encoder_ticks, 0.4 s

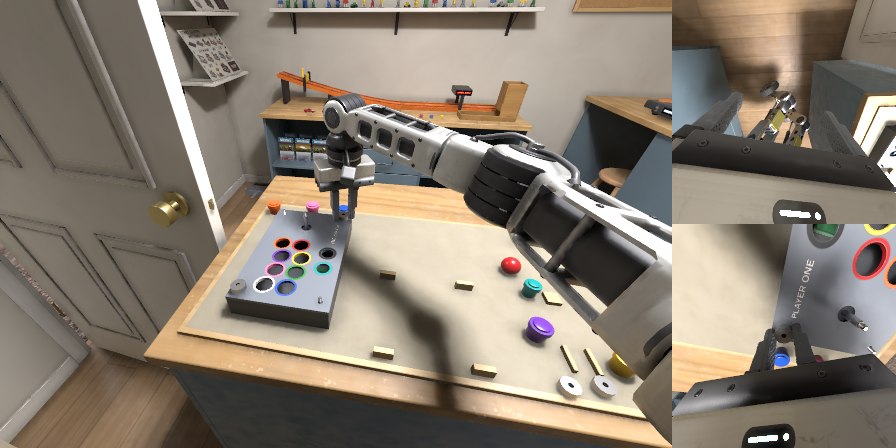R joints 84 23 -75 51 77 -96 -151, 596 -216 73, 0 0 -100, 6 100 0, 24. L joints 111 95 -80 133 -70 113 -93, 250 360 195, 0 0 -100, 71 -70 0, 110. Torso joints 390. Base. Camera 122 -29 418, 76 -27 -59, -34 -94 0
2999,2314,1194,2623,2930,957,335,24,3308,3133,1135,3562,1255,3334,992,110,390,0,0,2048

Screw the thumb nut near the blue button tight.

2989,2313,1219,2628,2908,949,966,16,3309,3132,1135,3561,1256,3334,992,110,390,0,0,2048
